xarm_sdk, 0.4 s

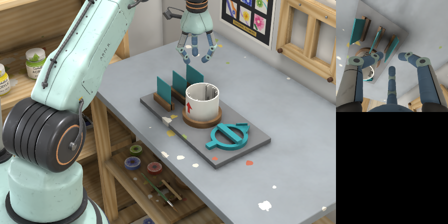R 531 311 963, 0 0 -100, 100 5 0, 38, tips 0 -31 147, 21 13 147, -21 12 147. Base. Camera -234 -822 1762, 41 70 -59, 85 -52 -2
arm.set_servo_cartesian([531.3, 311.2, 962.6, -179.8, -0.1, 92.6])
arm.set_gripper_position(225)
arm.move_thumb(0.0, -30.7, 146.9)
arm.move_index(21.4, 12.5, 147.0)
arm.move_middle(-21.4, 12.5, 147.0)
base.move(0.0, 0.0, 0.0)

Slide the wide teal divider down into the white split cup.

arm.set_servo_cartesian([531.6, 311.6, 958.7, -179.9, -0.2, 92.7])
arm.set_gripper_position(74)
arm.move_thumb(0.0, -20.2, 145.7)
arm.move_index(14.6, 8.0, 144.8)
arm.move_middle(-14.5, 8.0, 144.8)
base.move(-0.1, 0.0, 0.0)
